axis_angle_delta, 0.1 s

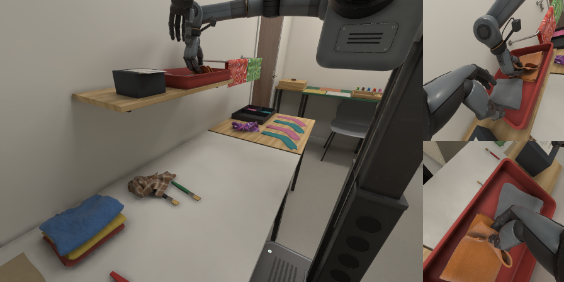R 622 -99 1236, -4 -55 -83, 5 83 -55, 0, tips 16 42 122, 24 58 125, 6 57 125, -13 50 121. L 568 82 1352, 14 -10 -98, -80 58 -17, 58, tips 17 -9 124, 27 -84 125, 6 -84 125, -16 -84 121. Base. Camera 85 688 1317, 46 -77 -43, -85 -52 2

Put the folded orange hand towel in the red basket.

right position: 0.0 0.3 0.1; rotation: -0.99 0.06 0.10 5.2; thumb: 0.7 3.5 -2.0; index: -0.2 -2.5 -1.2; middle: 0.0 -1.3 -0.6; ring: 0.0 0.0 0.0
left position: 0.0 0.0 0.0; gripper: 5.9; thumb: 0.0 0.0 0.0; index: 0.0 -0.1 0.0; middle: 0.0 0.0 0.0; ring: 0.0 0.0 0.0
base: 0.0 0.0 0.0
